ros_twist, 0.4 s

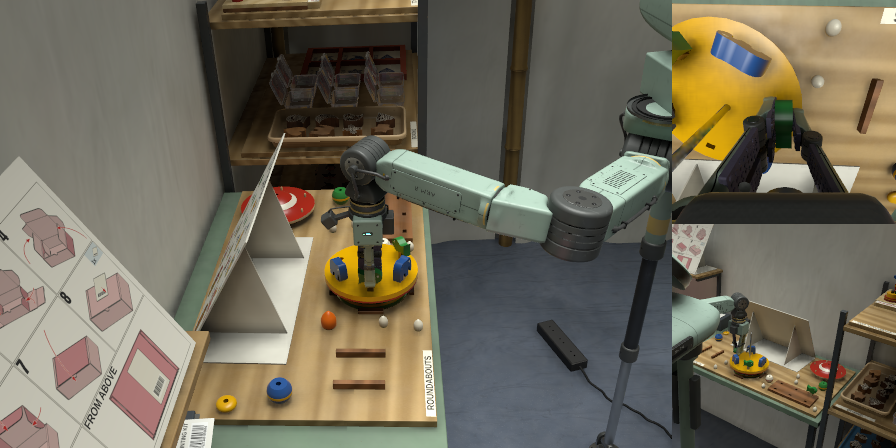R 781 32 102, 0 -2 -100, 17 98 -2, 15. Base. Camera 935 1151 916, -7 -85 -53, -99 12 -6

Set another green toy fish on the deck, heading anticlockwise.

twist: {linear: {x: 0.000, y: 0.000, z: -0.005}, angular: {x: 0.00, y: 0.00, z: 0.00}}
gripper: {position: 0.008}
cmd_vel: {linear: {x: 0.000, y: 0.000}, angular: {z: 0.000}}
